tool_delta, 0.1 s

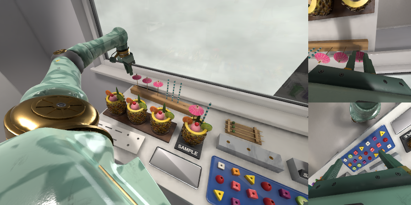R 352 317 -15, 0 100 1, -62 -1 78, 110. L -154 362 678, 9 99 14, -70 -4 71, 22. Base. Head 52 42. Camera 568, 0 68 74, 100 0 0

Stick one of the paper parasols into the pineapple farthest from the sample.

R500500500 L484505506498498481500 B500500500 E499500
